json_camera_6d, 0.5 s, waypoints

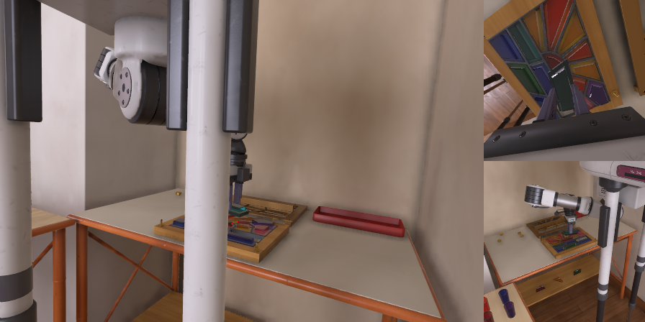R -27 129 800, -6 99 11, 65 -4 76, 27. Base. Camera 297, 6 -99 -10
{"arm": {"position": [-0.027, 0.129, 0.800], "rotation": [-0.760, -0.113, 0.640, 0.647, -0.042, 0.761], "gripper": 0.027}, "base": [0.000, 0.000, 0.000]}

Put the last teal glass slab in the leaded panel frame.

{"arm": {"position": [0.013, 0.157, 0.733], "rotation": [-0.862, -0.103, 0.496, 0.503, -0.058, 0.862], "gripper": 0.000}, "base": [0.000, 0.000, 0.000]}
